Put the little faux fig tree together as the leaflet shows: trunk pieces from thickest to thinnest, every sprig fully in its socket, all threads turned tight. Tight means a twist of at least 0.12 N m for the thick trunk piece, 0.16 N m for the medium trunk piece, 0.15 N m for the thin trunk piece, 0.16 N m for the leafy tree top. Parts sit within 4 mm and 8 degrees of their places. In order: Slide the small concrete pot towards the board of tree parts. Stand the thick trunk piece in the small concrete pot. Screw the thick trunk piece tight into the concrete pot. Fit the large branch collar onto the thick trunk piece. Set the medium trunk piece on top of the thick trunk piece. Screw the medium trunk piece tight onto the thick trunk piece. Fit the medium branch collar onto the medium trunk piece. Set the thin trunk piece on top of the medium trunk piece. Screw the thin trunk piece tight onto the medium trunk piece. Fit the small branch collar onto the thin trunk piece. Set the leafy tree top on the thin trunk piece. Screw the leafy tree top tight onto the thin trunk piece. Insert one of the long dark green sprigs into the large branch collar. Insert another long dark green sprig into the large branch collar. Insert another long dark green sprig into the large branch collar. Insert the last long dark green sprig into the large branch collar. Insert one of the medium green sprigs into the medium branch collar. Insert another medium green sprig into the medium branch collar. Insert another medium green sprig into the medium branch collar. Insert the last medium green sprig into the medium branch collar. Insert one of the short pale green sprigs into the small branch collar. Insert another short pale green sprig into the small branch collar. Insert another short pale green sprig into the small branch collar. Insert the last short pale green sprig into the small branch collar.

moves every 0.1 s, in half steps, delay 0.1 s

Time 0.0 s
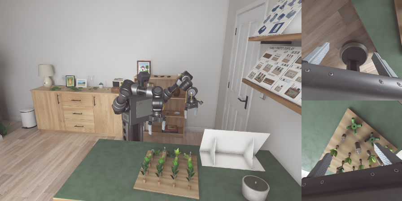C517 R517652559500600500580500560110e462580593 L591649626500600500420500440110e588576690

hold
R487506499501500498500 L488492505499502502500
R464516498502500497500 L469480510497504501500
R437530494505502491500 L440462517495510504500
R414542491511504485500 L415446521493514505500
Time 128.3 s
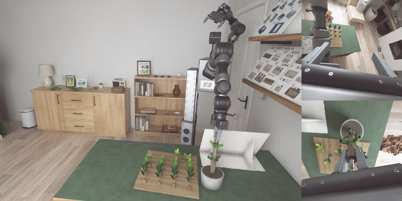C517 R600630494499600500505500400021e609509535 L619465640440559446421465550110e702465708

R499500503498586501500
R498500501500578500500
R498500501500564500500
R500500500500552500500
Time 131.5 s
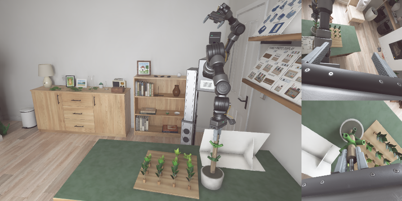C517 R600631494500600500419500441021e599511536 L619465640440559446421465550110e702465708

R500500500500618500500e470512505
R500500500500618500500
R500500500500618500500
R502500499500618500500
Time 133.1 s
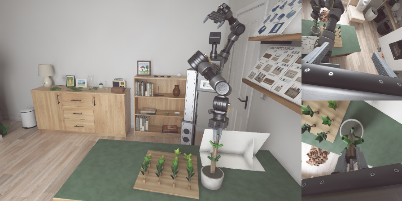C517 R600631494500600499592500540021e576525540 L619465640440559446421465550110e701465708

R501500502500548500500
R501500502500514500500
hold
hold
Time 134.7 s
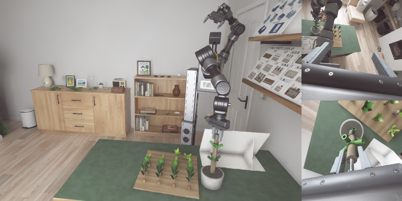C517 R600631494500600500432500574032e585517538 L619465640440559446421465550110e701465709

R500498500500376500500
R501500502500376500500
R501498502500374500500
R501498502500374500500
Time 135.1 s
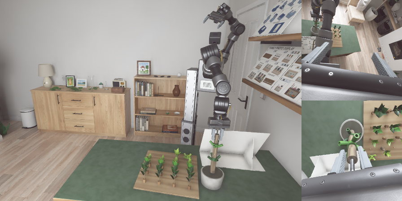C517 R600631494500600500400500494032e592513537 L619465640440559446421465550110e701465709

R500498500499374498500e540486494
R500500500499376498500
R500500500500376500500
R500500500500376500500
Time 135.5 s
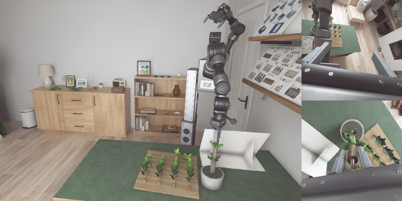C517 R600631494500600500442500418032e600511536 L619465640440559446421465550110e701465708

R500498500500374500500
R498498501500374500500
R500498500500374500500
R501500502500392500468
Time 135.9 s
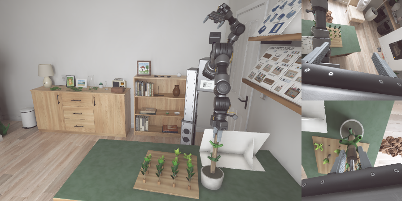C517 R600631494500600500528500404032e608510535 L619465640440559446421465550110e701465708

R500500500500476500500
R500500500499566498500
R498500501499616498500e463500505
R498500501500626500500
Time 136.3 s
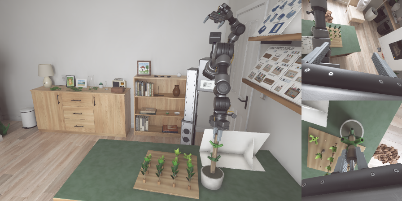C517 R600631494500600500528500404021e610510534 L620465640440559446421465550110e701465708

R498500501500628500500
R499500503500626500500
R499500503500626500500
R499500503500624500500
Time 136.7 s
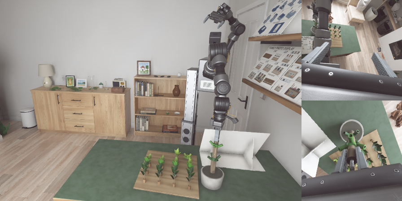C517 R600631494500600500442500418021e602510536 L619465640440559446421465550110e701465708

R499500503500626500500
R500500504500628500500
R501500504500628500500
R501500504500626500500
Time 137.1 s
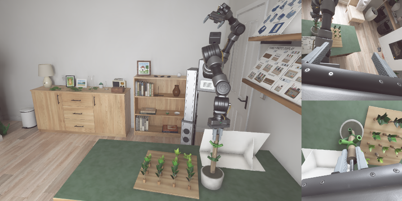C517 R600631494500600500400500494021e593513537 L619465640440559446421465550110e702465708

R501500504500626500500e472514504
R501500504500624500500
R501500504500626500500
R503500503500626500500
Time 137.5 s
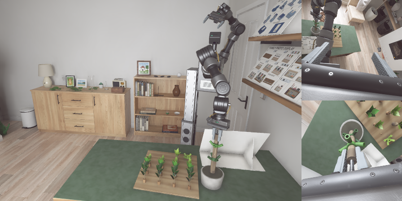C517 R600631494500600500433500574021e587516538 L619465640440559446421465550110e702465708

R503500503500628500500
R503500503500628500500
R503500503500626500500
R503500501500624500500
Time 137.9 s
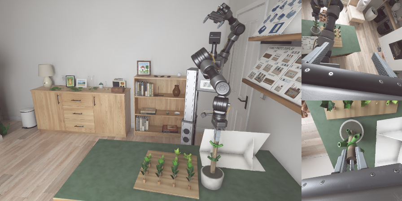C517 R600631494500600500517500599021e581520539 L619465640440559446421465550110e702465708

R503500501500626500500
R504500500500624500500
R504500499500626500500
R502500499500626500500
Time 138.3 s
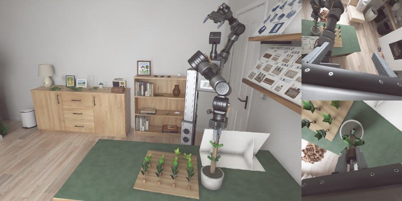C517 R600631494500600500587500549021e576525540 L619465640440559446421465550110e702465708

R502500499500626500500
R502500499500618500500
R502500499500576500500
R502500499500532500500
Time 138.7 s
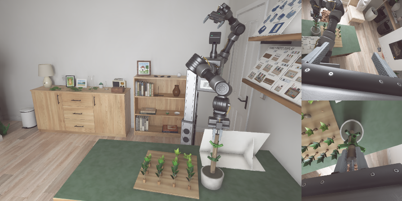C517 R600632494500600500595500468021e573529540 L619465640440559446421465550110e702465708

hold
hold
hold
R500500500500450500511
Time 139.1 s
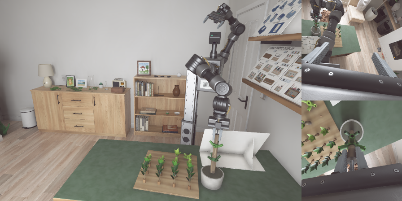C517 R600632494500600500592500461021e573530540 L619465641440559446421465550110e702465708

R500500500500400500500
R500500500500376500500
R500500500500374500500
R500498500500374500500e520476497
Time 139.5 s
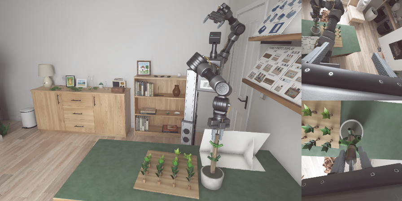C517 R600632494500600500596500527032e575527540 L619465640440559446421465550110e702465708

R500498500500374500500
R500498500500374500500
R501498502500376500500
R500500500500376500500
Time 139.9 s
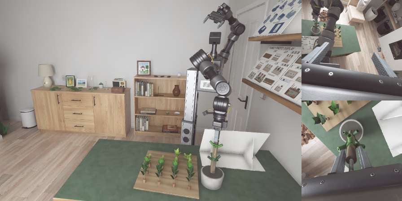C517 R600631494500600500539500592032e579523539 L619465640440559446421465550110e701465708

R500500500500376500500
R501500502500374500500
R501498502500374500500
R500498500500376500500e533476496
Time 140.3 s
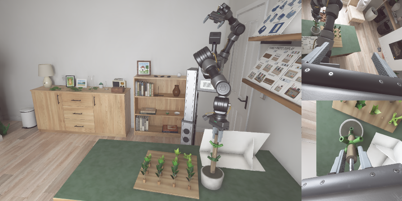C517 R600632494500600500453499588032e583519538 L619465640440559446421465550110e701465708

R500500500499374498500
R500500500499374498500
R500498500500374500500
R500498500500376500500
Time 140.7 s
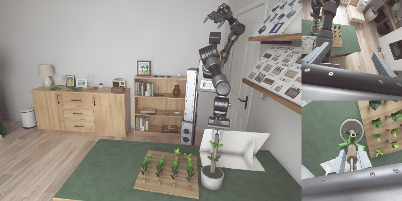C517 R600632494500600500402500519032e590515537 L619465640440559446421465550110e701465708

R501500502500374500500
R501500502499374498500
R500498500499376498500
R498498501500374500500e544490492
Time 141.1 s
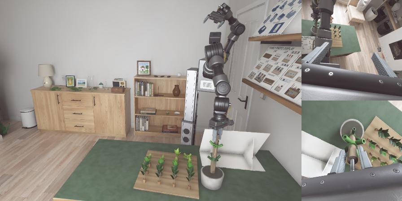C517 R600632494500600500424500435032e597512536 L619465640440559446421465550110e701465708

R498500501500376500500
R500500500500374500500
R500500500500374500500
R500498500500376500500
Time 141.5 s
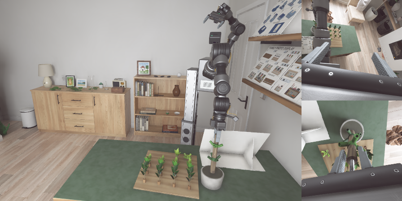C517 R600632494500600500502500400032e605510535 L619465640440559446421465550110e702465708

R500498500499390498468
R501500502499474498500
R500500500500564500500
R500500500500616500500
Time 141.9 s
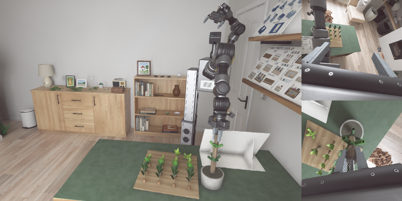C517 R600632494500600500545500411021e611510534 L619465640440559446421465550110e702465708

R498500501500626500500
R501500502500626500500e464502507
R501500502500628500500
R501500502500624500500
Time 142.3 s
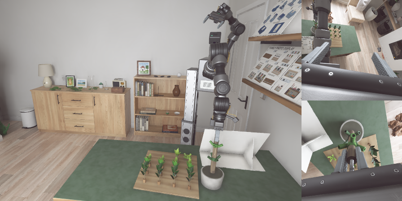C517 R600632494500600500459500409020e603511535 L619465640440559446421465550110e702465708

R501500502500626500500
R501500502500626500500
R501500502500626500500
R501500502500626500500
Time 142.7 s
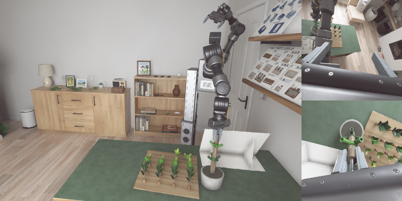C517 R600632494500600500403500475020e595512537 L619465640440559446421465550110e701465708

R501500504500626500500
R501500504500626500500e472514504
R501500504500628500500
R501500504500624500500
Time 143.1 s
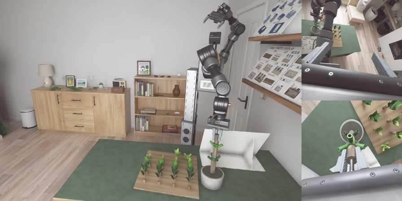C517 R600632494500600500420500560020e588516538 L619465640440559446421465550110e702465708

R503500503500626500500
R503500501500624500500
R503500501500626500500
R503500501500628500500
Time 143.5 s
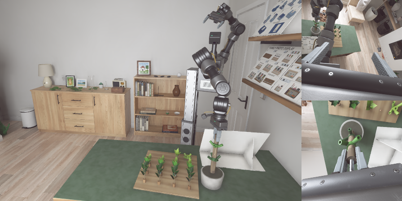C517 R600632494500600500496500600020e582520539 L619465640440559446421465550110e702465708

R503500501500628500500
R503500501500626500500
R503500501500626500500
R503500501500626500500
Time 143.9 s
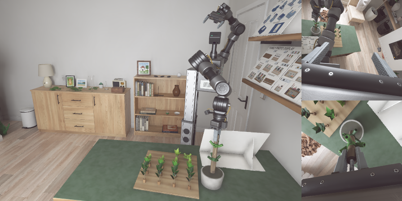C517 R600632494500600500576500565020e577524539 L619465640440559446421465550110e702465708

R502500499500624500500
R502500499500628500500
R500500500500620500500
R500500500500578500500
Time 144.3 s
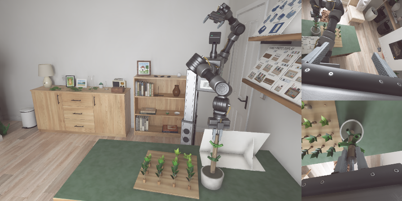C517 R600632494500600500598500482020e574528540 L619465640440559446421465550110e702465708

hold
hold
hold
R500500500500450500511
